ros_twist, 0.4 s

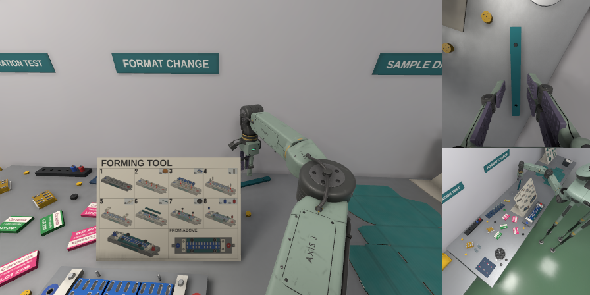R 870 6 89, 0 0 -100, 89 46 0, 38. Base. Camera 245 15 540, 86 14 -49, 16 -99 0

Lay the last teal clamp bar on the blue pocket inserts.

twist: {linear: {x: 0.006, y: -0.020, z: -0.123}, angular: {x: 0.00, y: 0.00, z: 0.01}}
gripper: {position: 0.038}
cmd_vel: {linear: {x: 0.000, y: 0.000}, angular: {z: 0.000}}
